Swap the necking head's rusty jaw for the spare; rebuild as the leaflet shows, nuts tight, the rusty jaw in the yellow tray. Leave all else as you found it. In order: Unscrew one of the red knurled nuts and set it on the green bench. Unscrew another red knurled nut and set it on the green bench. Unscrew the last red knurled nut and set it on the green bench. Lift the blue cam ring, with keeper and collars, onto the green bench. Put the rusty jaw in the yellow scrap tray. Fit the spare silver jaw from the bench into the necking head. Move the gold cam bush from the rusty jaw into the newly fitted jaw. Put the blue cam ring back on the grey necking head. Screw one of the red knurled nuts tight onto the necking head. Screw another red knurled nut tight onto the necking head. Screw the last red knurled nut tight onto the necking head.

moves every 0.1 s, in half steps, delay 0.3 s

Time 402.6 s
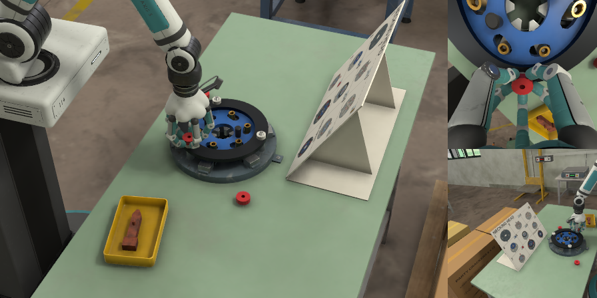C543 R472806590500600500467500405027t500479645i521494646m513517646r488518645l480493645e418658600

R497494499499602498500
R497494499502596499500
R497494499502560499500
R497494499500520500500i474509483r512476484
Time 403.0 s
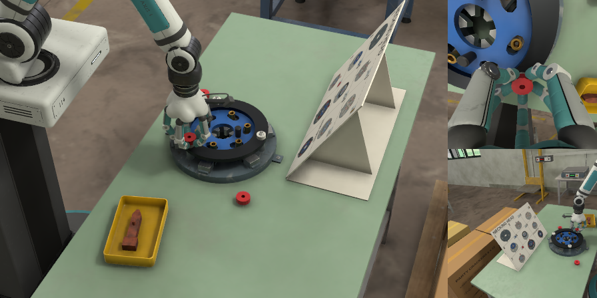C543 R472806590500600500410500456027t500479645i520493646m513517646r488518645l480493645e418658600

hold
hold
Rm482480483r511475484l524506485
hold
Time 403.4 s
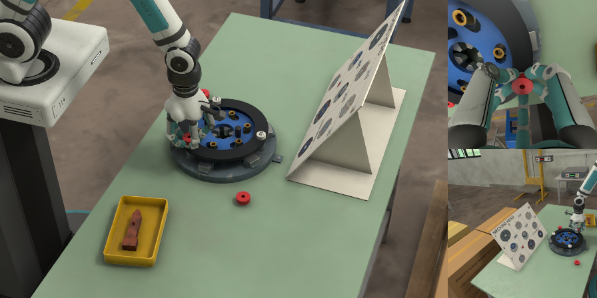C543 R472806590500600500400500500027t500479645i520492646m514516646r489518645l480494645e418658600

R497494499500500500500t500510496i486505493m490489493r506487493l513503494
R497494499500496500500t500501500i499500500m500499500r501500500l500501500
R497494499500492500500t500499500i501500500m501500500r500501500
R497496499500492500500m501500499l500500499
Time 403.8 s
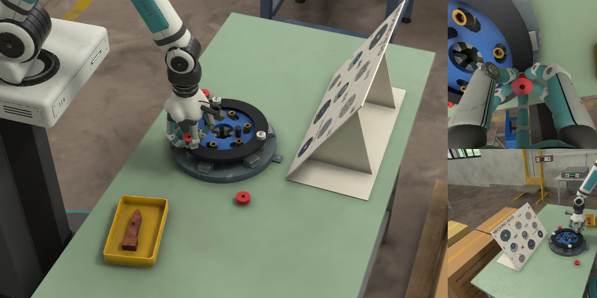C543 R472806590500600500400500500027t500478645i520492646m514516646r488518645l480494645e418658600

R497498499500492500500t500500499i500500499m500500499r500500499l500500499
R497498499500490500500t500499499i500500499m500500499r500500499l499500499
R497496499500490500500t500495499i504498499m503504499r497504499l495499499
R497496499500490500500t500492500i508498500m505508500r494506500l492498500
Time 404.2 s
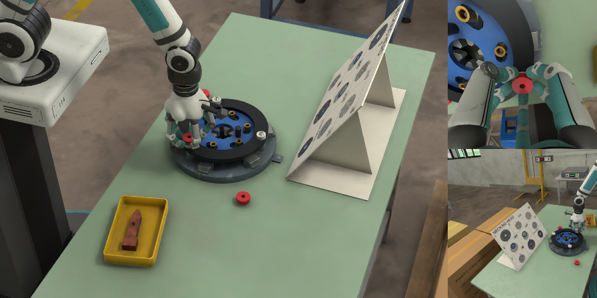C543 R472806590500600500400500494031t500476646i523492646m515518646r488520646l478493646e418658600

R497498499500492500500m504507501
R497500499500492500500t500496501i505499501m502505501r496503501l496498501
R497500499502468499500
R497498499502430499500
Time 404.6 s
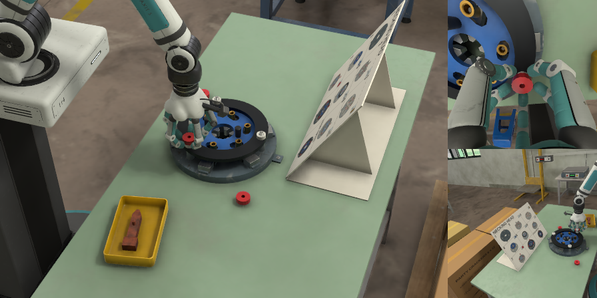C543 R472806590500600500401500487042t500470645i527490646m518523646r484524645l472492645e418657600

R497498499499406498500
R497498499499398498500
R497498499500396500500
R497498499500396500500
